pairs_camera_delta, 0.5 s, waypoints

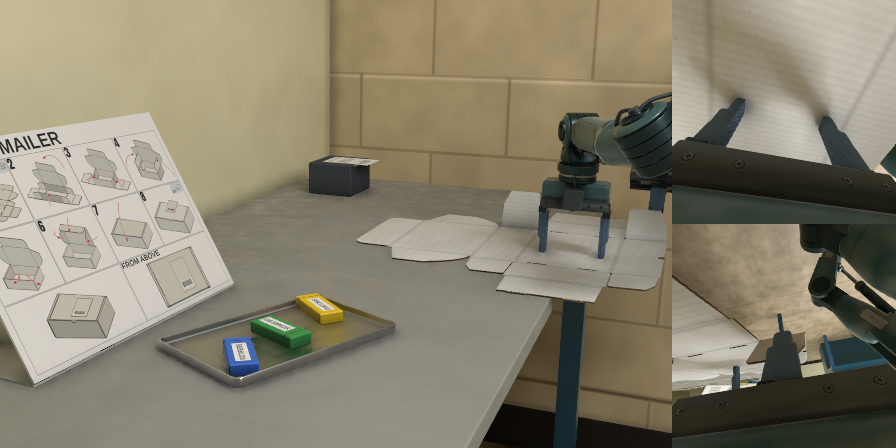R 616 -11 1654, -27 87 -41, 92 11 -38, 0. L 417 43 1513, -1 97 24, 92 10 -37, 89. Base. Camera 416, 0 -97 -24

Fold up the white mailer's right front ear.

R: position x=-27 y=-9 z=-56 rotation rx=-0.2 ry=-1.1 rz=-0.3 grip=+1 | L: position x=+1 y=+7 z=+0 rotation rx=-0.2 ry=-0.2 rz=+0.1 grip=+1 | base forward=+0 left=+0 turn_left=+0.0
